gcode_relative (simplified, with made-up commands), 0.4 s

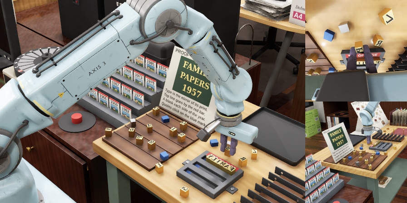R 617 -161 30, 1 -1 -100, 15 -99 1, 16. Base. Camera -194 -706 769, 60 61 -53, 71 -70 -1

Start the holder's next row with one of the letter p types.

G91 G1 X-16.9 Y-10.3 Z26.4 A0.6 B0.1 C-21.3 S10.3
